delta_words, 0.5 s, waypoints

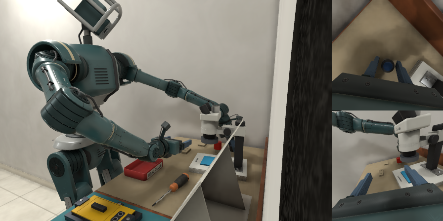R 47 279 801, 54 11 84, 84 -1 -54, 90. L 336 381 966, 34 94 1, 3 0 -100, 46. Base. Camera 418, 0 18 98, 100 2 0

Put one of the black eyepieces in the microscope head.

L right 0 tipaway 0 close 46 B500500500
